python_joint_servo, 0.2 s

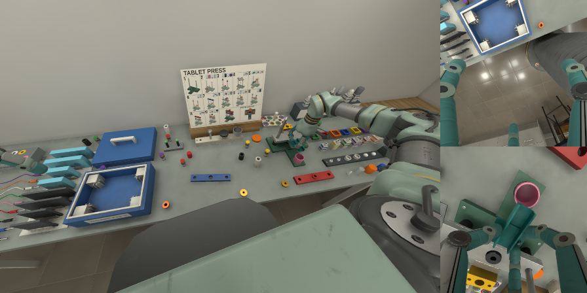R joints 68 71 -87 76 -117 84 79, 444 -564 97, 0 0 -100, 15 99 0, 36, tips 0 -28 147, 21 15 146, -21 15 146. L joints 131 67 -96 122 -111 138 -83, 329 329 451, 0 0 -100, 0 -100 0, 142, tips 0 82 147, 71 -41 147, -71 -41 147. Torso joints 472. Base. Camera 97 -25 682, 59 -20 -78, -31 -95 0
right.servo_j([1.191, 1.246, -1.516, 1.322, -2.044, 1.471, 1.380])
right.gripper.move(0.036)
right.move_thumb(0.000, -0.028, 0.147)
right.move_index(0.021, 0.015, 0.146)
right.move_middle(-0.021, 0.015, 0.146)
left.servo_j([2.294, 1.165, -1.676, 2.133, -1.932, 2.405, -1.443])
left.gripper.move(0.142)
left.move_thumb(0.000, 0.082, 0.147)
left.move_index(0.071, -0.041, 0.147)
left.move_middle(-0.071, -0.041, 0.147)
torso.move(0.472)
base.move(0.000, 0.000, 0.000)

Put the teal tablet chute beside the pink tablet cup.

right.servo_j([1.201, 1.249, -1.515, 1.329, -2.049, 1.484, 1.378])
right.gripper.move(0.044)
right.move_thumb(0.000, -0.032, 0.147)
right.move_index(0.025, 0.017, 0.146)
right.move_middle(-0.025, 0.017, 0.146)
